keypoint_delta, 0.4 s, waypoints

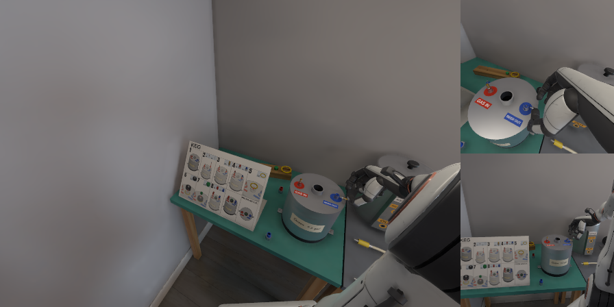R 437 544 452, -40 90 16, 38 0 93, 14, tips 24 40 155, 25 89 157, 9 61 106, -14 57 94, -30 56 85. Base. Camera 787, 0 61 79, 100 0 0

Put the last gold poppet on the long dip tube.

R500500500502500506498500495t500505499i500497500m500500499r500500499l501499500 B500500500
